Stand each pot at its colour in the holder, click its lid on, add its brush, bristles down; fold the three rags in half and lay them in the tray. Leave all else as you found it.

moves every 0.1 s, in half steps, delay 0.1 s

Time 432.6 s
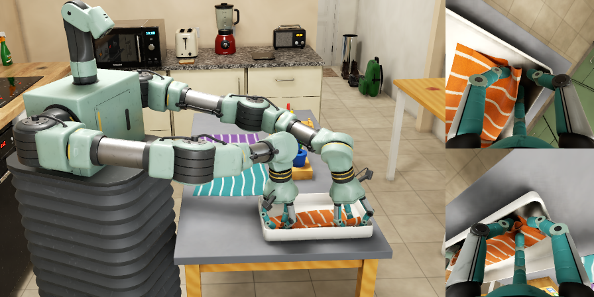C524 R536677515505600505450498586026t500481646i521511648m483510646e479604467 L587679514526597497584476452032t500523647i523487648m480488647e517611561

R496476487i499500500 L492472491i497502499m501501500
R495468488t500495500i501501499m496502500 L492464494t500503500i501499499m497499499
R493460493t500489500i505504499m491505500 L490454501t500507500i505497499m493497499
R493452498 L487446506t500507500m491496499
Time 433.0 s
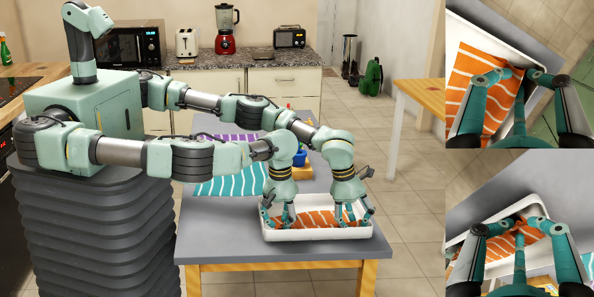C524 R536673513505600505450498586029t500478646i521512647m481511646e479601465 L587675513526596497584476452033t500524647i521488647m479487647e517609561

R495444510 L484438515m494497500
R496442520 L482434522m499499500
R494446527 L480440523
R496456525 L482450522
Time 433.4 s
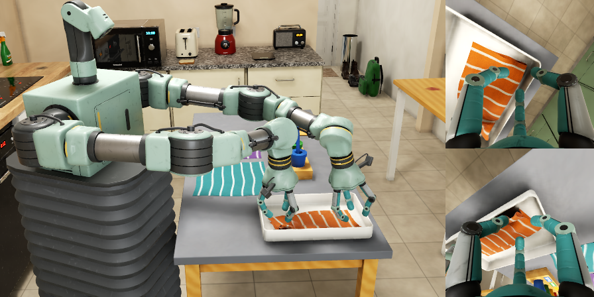C524 R535664514505600505450498586044t500470646i526515647m475515646e479595466 L585665515527596497584475452045t500530647i525485646m473484647e520602569

R496470517 L485468513m501501500
hold
L494492500
hold
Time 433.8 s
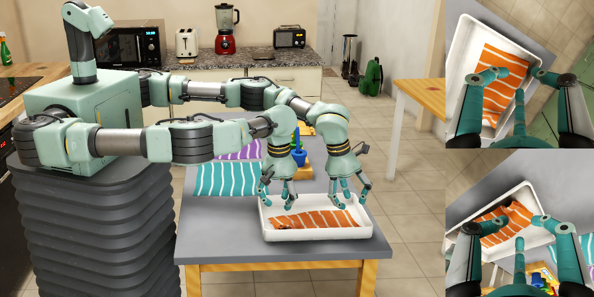C524 R535660517505600505450498586044t500470646i526515647m474515646e479593468 L583660517526596497584475452044t500530647i526485646m474485647e521600573

hold
hold
R488496505t500492500i507504499m492505500 L488494505501504501500t500508500i507496500m493496500
R478494509500504500500t500483500i515508499m485509500 L480492508503508503500t500516500i515491500m486492500
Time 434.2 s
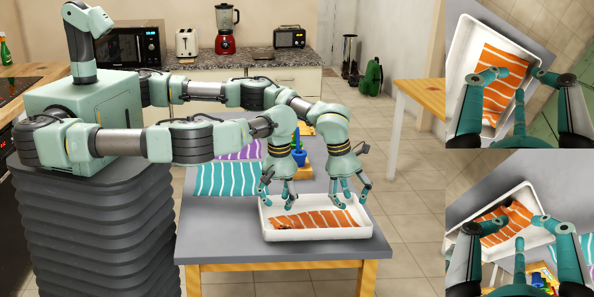C524 R535660517505600505450498586045t500469646i526515647m474515646e479593468 L583660517526596497584476452044t500530647i526485646m474485647e521600573

R464488517501508501500t500480500i518510500m482510500 L467488514504516504500t500520500i518490500m482490500
R451484523500514503500 L454484520507524507500
R433480534501518504500 L439480528509532510500i507496500
R420478540501520507500 L429478535511538512500
